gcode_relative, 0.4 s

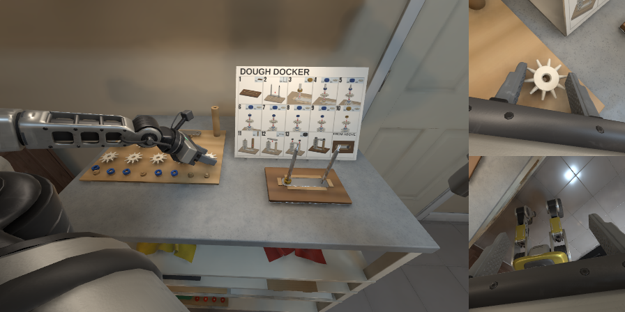R 319 -121 288, 0 0 -100, 0 -100 0, 110. L 423 376 34, 66 -25 -70, -36 -93 0, 55. Base. Head 35 40. Camera 110 49 407, 63 44 -64, 57 -82 0

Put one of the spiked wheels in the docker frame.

T2 G91 G1 X8.7 Y-42.7 Z51.6 A0.0 B0.0 C-1.6 S48.8
